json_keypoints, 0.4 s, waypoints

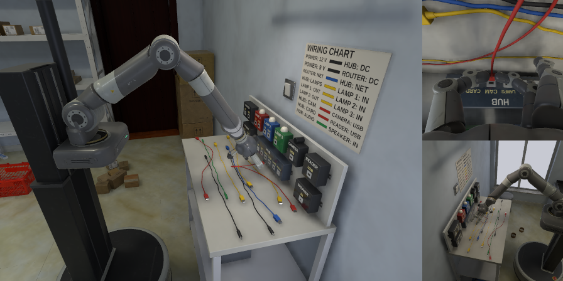R 779 109 47, 53 13 -84, -21 98 2, 9, tips 0 -18 159, 30 93 177, 0 14 160, -30 95 177. Camera 507 -860 671, 4 89 -45, 100 -4 -1
{"arm": {"points": [715.9, 92.9, 148.0, 782.4, 94.8, 47.1, 776.4, 123.1, 47.8], "thumb": [0.0, -18.2, 158.9], "index": [30.3, 93.4, 176.9], "middle": [0.0, 14.0, 160.3], "ring": [-30.3, 94.7, 176.7]}}

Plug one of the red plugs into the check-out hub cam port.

{"arm": {"points": [731.8, 98.6, 149.4, 797.7, 102.2, 48.7, 793.6, 121.8, 48.7], "thumb": [0.0, -10.2, 154.0], "index": [30.3, 93.6, 176.9], "middle": [0.0, 2.0, 153.2], "ring": [-30.3, 94.4, 176.9]}}
